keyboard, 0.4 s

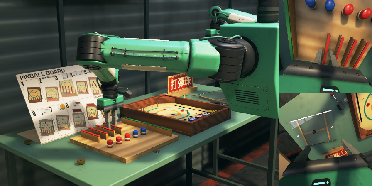R 402 270 2030, 0 100 0, -86 0 -51, 110. L -129 497 1510, 0 100 0, -68 0 -73, 24. Base. Camera 519, -1 23 97, 100 2 0

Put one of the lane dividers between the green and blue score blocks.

L> a1 r4 x24
